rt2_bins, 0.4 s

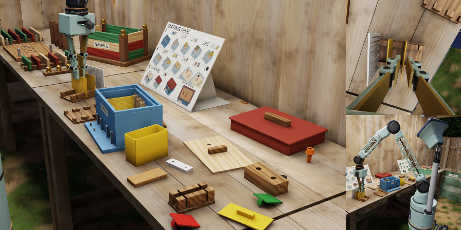R 691 29 102, -5 2 -100, -94 33 5, 16. Base. Camera -807 -1092 634, 84 39 -37, 42 -91 0

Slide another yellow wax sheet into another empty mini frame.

0 128 128 128 128 128 128 255 128 128 128
